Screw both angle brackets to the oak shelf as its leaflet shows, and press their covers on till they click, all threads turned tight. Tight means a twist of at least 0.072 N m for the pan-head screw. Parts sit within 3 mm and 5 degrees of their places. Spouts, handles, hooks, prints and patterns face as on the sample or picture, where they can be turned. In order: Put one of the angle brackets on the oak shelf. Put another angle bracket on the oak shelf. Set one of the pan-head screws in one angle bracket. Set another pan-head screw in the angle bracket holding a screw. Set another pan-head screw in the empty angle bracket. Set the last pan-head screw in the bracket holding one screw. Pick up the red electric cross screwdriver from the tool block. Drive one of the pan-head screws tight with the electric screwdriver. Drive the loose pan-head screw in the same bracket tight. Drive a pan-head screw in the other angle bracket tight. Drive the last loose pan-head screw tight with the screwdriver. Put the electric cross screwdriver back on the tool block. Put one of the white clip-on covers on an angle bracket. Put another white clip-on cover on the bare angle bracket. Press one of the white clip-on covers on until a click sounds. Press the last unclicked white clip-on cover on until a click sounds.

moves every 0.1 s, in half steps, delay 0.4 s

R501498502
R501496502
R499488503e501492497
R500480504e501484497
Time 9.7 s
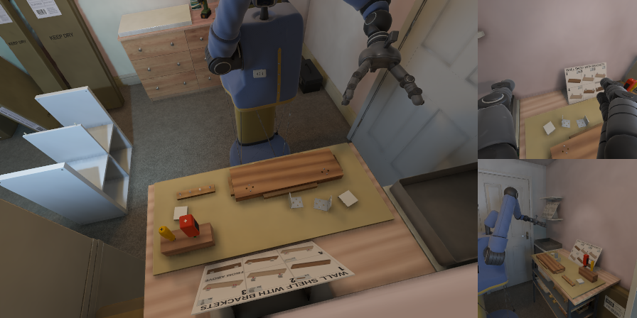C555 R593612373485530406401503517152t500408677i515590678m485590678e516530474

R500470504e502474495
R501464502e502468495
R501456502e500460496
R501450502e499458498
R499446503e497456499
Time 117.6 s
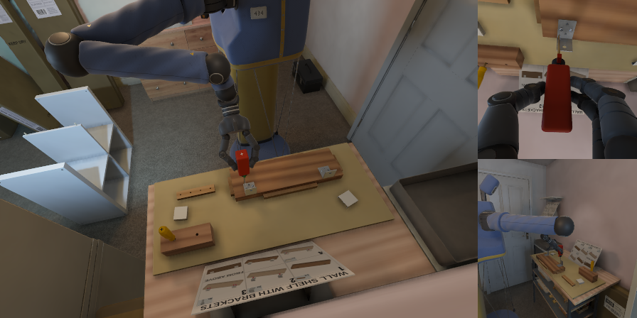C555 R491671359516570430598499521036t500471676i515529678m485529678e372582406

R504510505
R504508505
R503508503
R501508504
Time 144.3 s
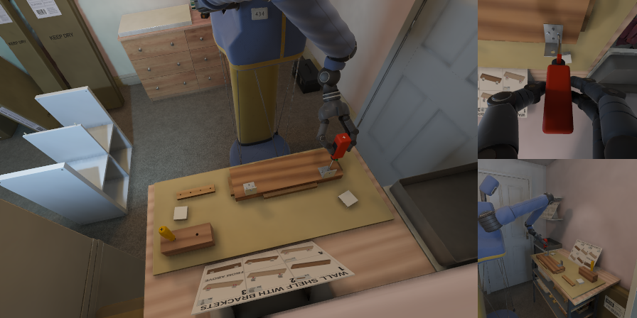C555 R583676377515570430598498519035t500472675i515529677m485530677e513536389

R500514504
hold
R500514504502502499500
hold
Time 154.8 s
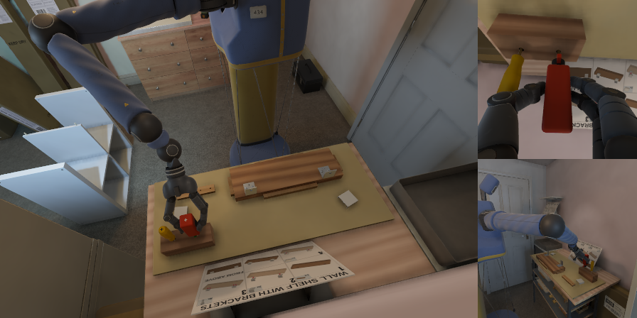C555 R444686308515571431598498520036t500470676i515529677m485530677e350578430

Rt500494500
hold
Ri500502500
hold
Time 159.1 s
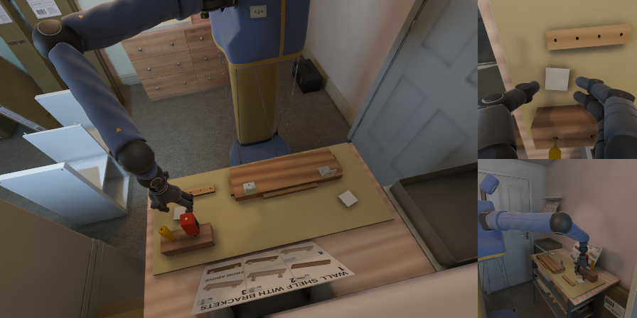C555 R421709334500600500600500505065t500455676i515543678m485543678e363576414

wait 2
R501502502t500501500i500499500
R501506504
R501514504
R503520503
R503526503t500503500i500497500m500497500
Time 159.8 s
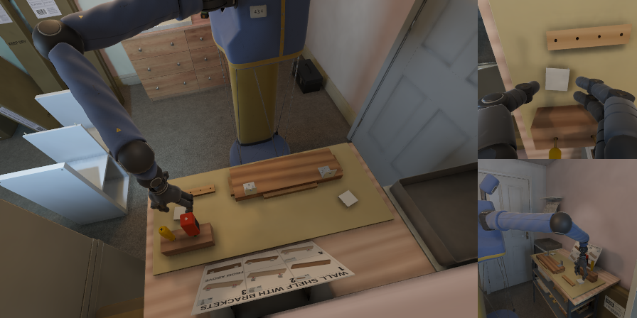C555 R421709334500600501600500505065t500456676i515543678m485543678e364577414

R501528504t500500501i500500501m500500501
R501526504t500503500i500497500m500497500
R501522504t500499500i500501500m500500501
R501516504m500499500
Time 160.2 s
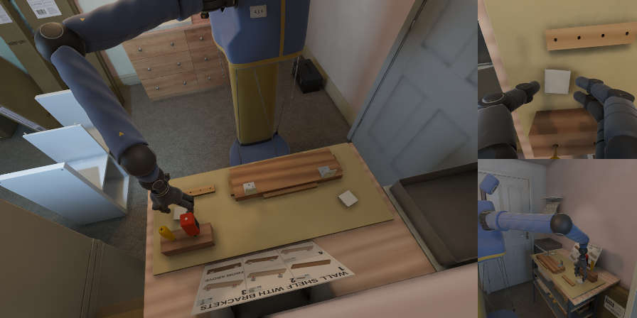C555 R421714334500600501600500505063t500457676i515542678m485543678e364579413

R501512504i500501500m500501500
R503506501
hold
hold
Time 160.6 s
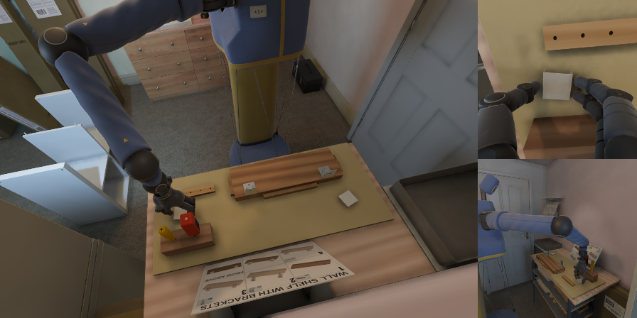C555 R421719334500600501600500505061t500458676i515541678m485541678e365581412

Rt500504500i500496500m500496500
Ri500495500m500495500
Rt500504500i500495500m500495500
Rt500504500i500495500m500495500
Rt500504500i500495500m500495500
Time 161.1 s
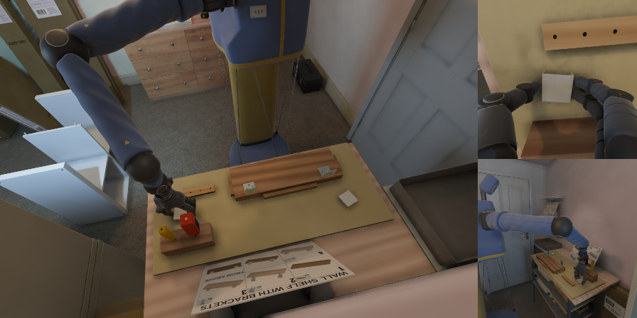C555 R421721334500600501600500505062t500457676i515542678m485542678e365582412

Rt500501500i500499500m500499500
Rt500511498i500492498m500492498
Rt500522494i500484496m500484496
Rt500529491i500478494m500478494
Rt500527491i500479494m500479494
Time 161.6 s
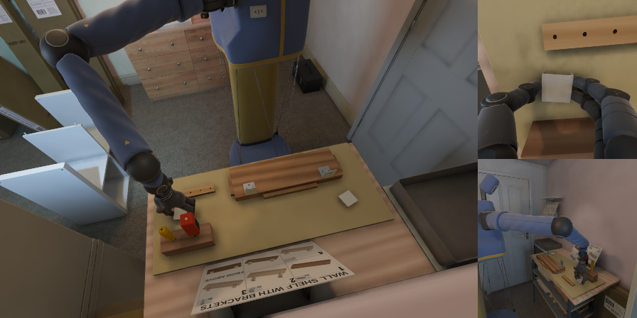C555 R421721334500600501600500505052t500462676i515536678m485536678e365582412

Rt500526492i500478494m500478494
Rt500524493i500479495m500479495
Ri500480495m500480495
Rt500523493i500481495m500481495
R501490504
R501480504t500522494e502492499
R502468506498496501500i500482496e499484503
R503460507498492501500
R507458512500484500500
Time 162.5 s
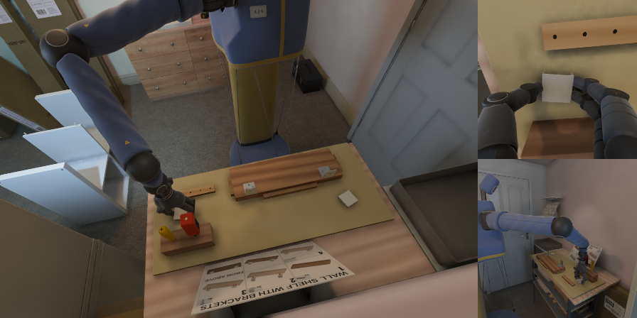C555 R421721334500600501600500505049t500464676i515535678m485535678e365582412

R511458517503474501500
R515466522501466502500
R518472525500464500500t500521494m500482496
R520476524500462500500
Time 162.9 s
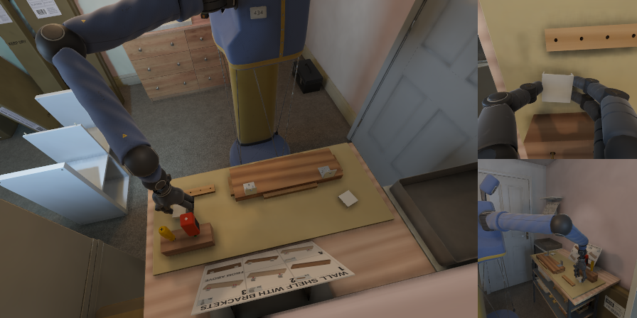C555 R422715335500600500600500509049t500463676i515535678m485535678e364579413

R524476523500460500500
R525478525500460500500e507486495
R525480525500462500500
R528480523500462500500
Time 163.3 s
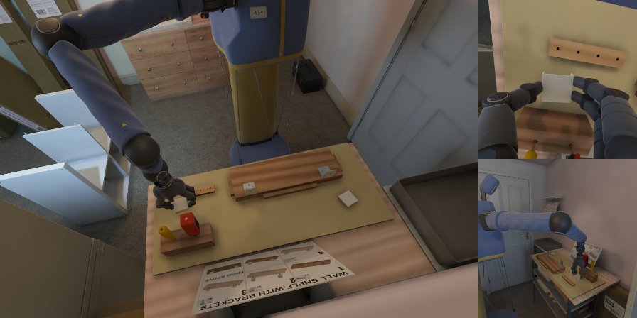C555 R425708340500600500593500536049t500463676i515535678m485535678e362575416

R528482523502462499500
R529480521502460499500
R529482521500462500500
R529484521500462500500
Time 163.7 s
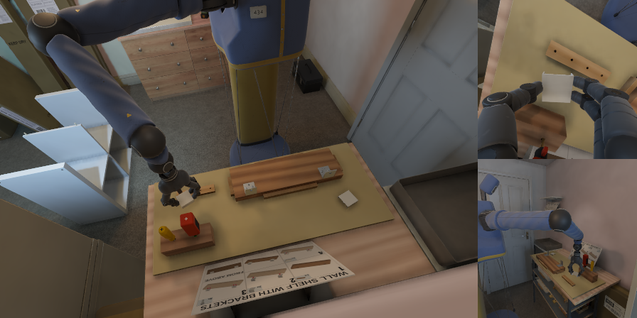C555 R430704345500600500579500561049t500463676i515535678m485535678e362572416

R529484521500462500500e510488492
R531486520500460500500
R533486519500460500500
R531488520500462500500
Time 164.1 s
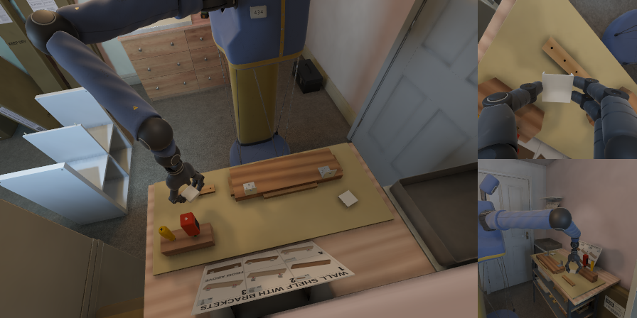C555 R436701348500600500558500581049t500463676i515535678m485535678e363570415

R533486519500462500500
R533488519500462500500
R533488519500462500500e515488488
R532490517500462500500
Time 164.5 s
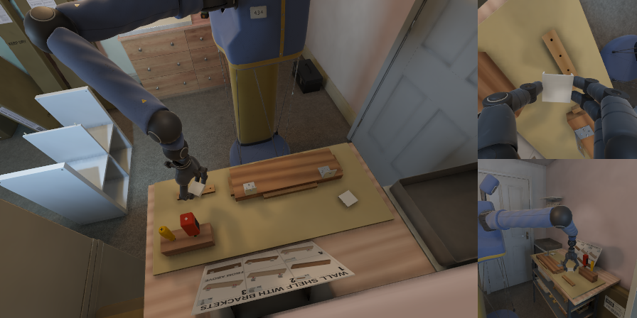C555 R443699352500600500533500595049t500463676i515535678m485535678e365568413

R534488517500460500500
R535490519500460500500
R534492517500462500500
R534492517500462500500
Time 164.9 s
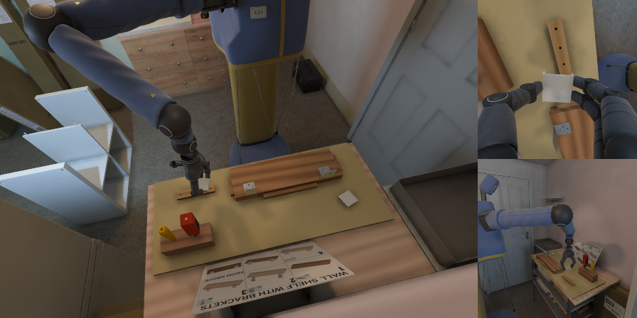C555 R449697355499600500505500600049t500463676i515535678m485535678e368565411

R536492516500462500500e520490484
R535492514500462500500e523488482
R535494514500460500500
R536496516502460499500
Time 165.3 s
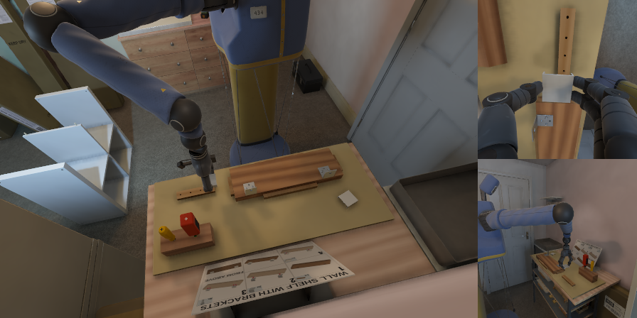C555 R456696358499600500480500598049t500463676i515535678m485535678e371564408

R535494514502462499500
R537494513500462500500
R537496512499460498500
R537498512499460498500e526490484
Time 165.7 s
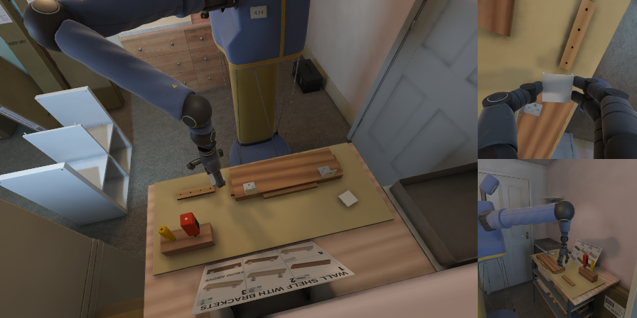C555 R463695361499600500452500588049t500463676i515535678m485535678e376562405

R537498512500462500500e529490480
R538498511500462500500e527504481
R538500509500462500500e513530484
R535502508500462500500e515532483
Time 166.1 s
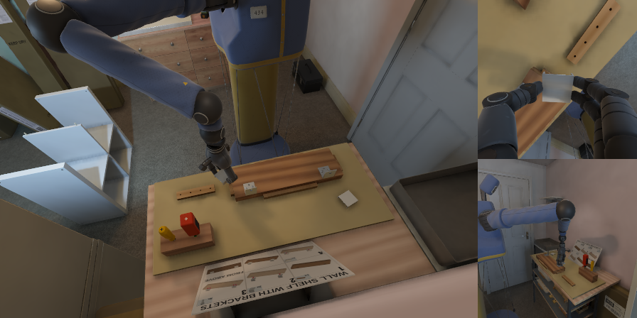C555 R471695363500600500427500568049t500463676i515535678m485535678e382560400

R536502505499462498500e521516483
R538506505499460498500e530500482
R537506503498460501500e533498481
R537506501498462501500
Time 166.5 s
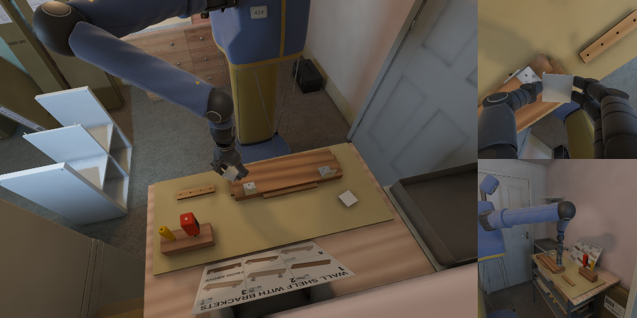C555 R479695365499600500411499545049t500463676i515535678m485535678e387562396

R536508499500462500500
R533512496499462498500
R529514493499462498500
R525518493500468500500
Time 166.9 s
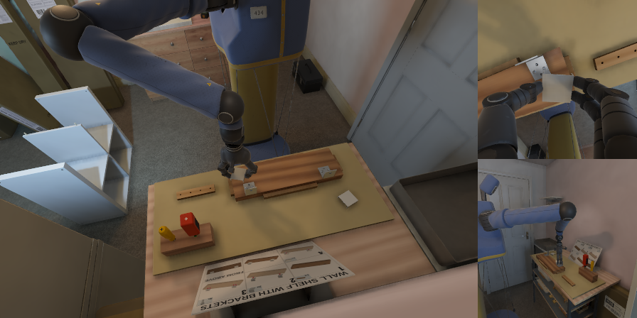C555 R487697365499600499402500517049t500463676i515535678m485535678e395562391

R521520492500474500500
R516522492500480500500
R510522492499488498500
R505520496
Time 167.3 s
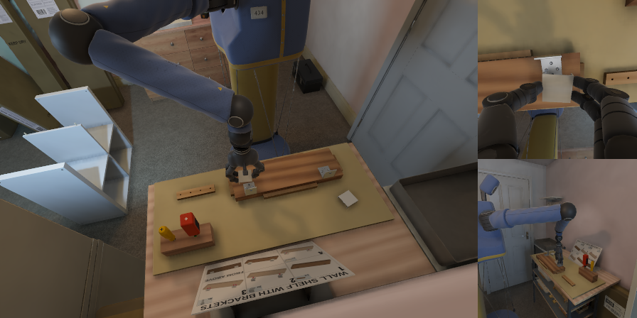C555 R493701363500600500400500491049t500463676i515535678m485535678e401563388

R501516497e505510496
R502508499
hold
hold
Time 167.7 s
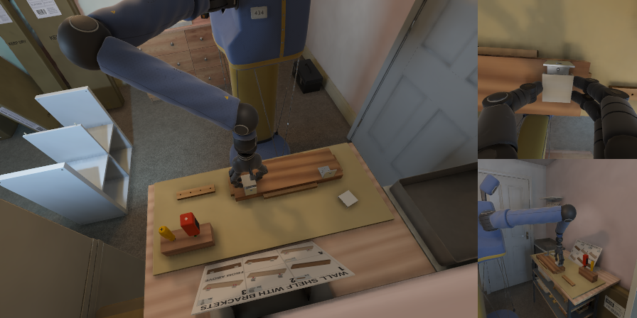C555 R495706361501600500402500481049t500463676i515535678m485535678e404566386

hold
hold
hold
hold
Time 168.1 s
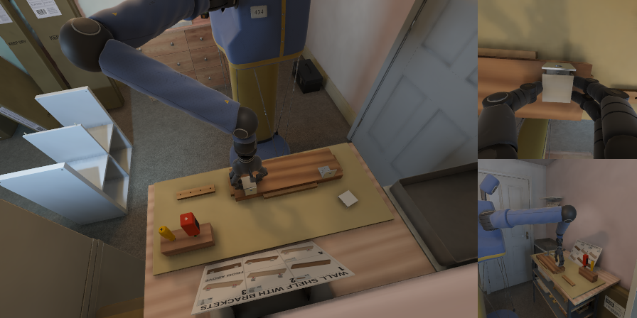C555 R495708360501600500402501481049t500463676i515535678m485535678e405566385

hold
R502498499
R503500497499500503500
R504502494
R504502494
R503504492
R502506493
R503506497
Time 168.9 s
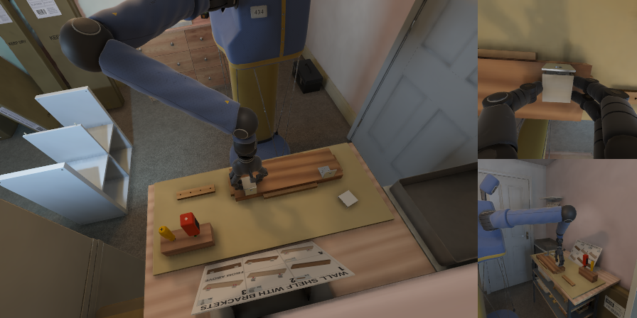C555 R495708360500600499402500481049t500463676i515535678m485535678e406566385

R502506499
R503504501
R501504504
R501502504
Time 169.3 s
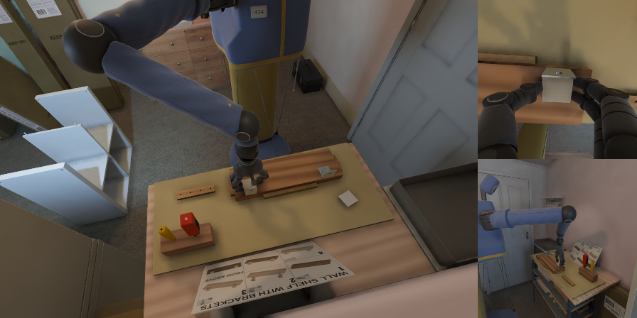C555 R495709358500600499402499481049t500463676i515535678m485535678e407567384

hold
hold
R501502502
hold
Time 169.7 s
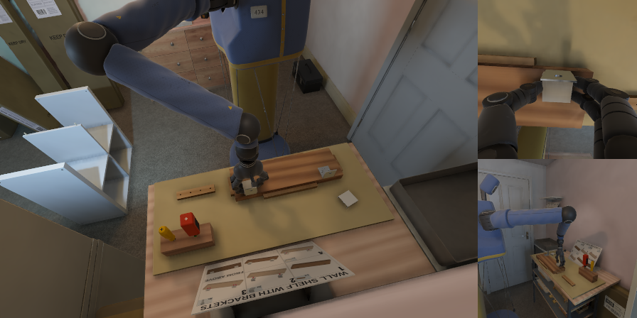C555 R495711357500600499402499481049t500463676i515535678m485535678e407568384

R501506504
R501510504
R501514502
R501516502
R501518504
R501520504500500500500
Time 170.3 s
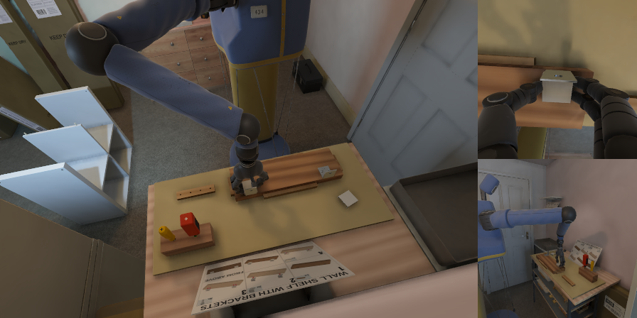C555 R495711357499600499402499481049t500464676i515535678m485535678e407568384

hold
Rt500522494m500481496
hold
hold
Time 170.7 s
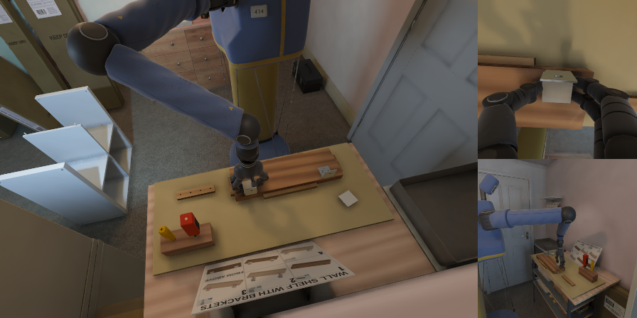C555 R495712357499600499402499481049t500464676i515535678m485535678e408569383

R501516502
R501512502
R501508504
R501502504
R501500504
R501500504
R501498504
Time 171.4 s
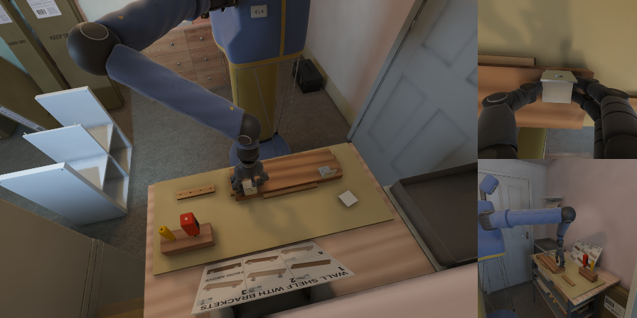C555 R495712357499600499402499481049t500464676i515535678m485535678e408569383

hold
R501498502
R501496502
hold
